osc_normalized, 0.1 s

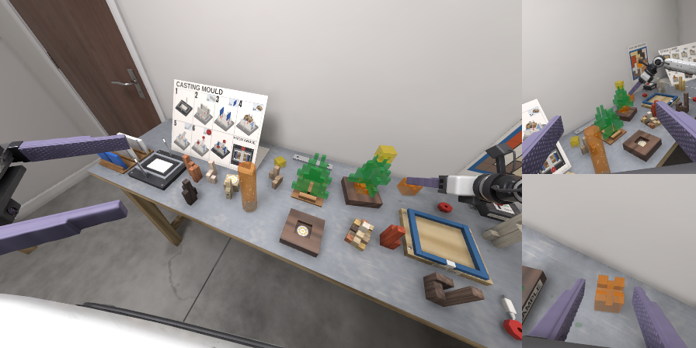R 620 -445 83, 71 10 -69, 14 -99 0, 66. L 282 247 341, 58 -80 -14, -81 -58 -4, 128. Base. Camera 149 14 516, 68 12 -72, 18 -98 0

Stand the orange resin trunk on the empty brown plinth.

[0.013, -0.002, -0.022, 0.000, 0.000, 0.000, -0.02, 0.000, 0.000, 0.000, 0.000, 0.000, 0.000, -1.00, 0.000, 0.000, 0.000]
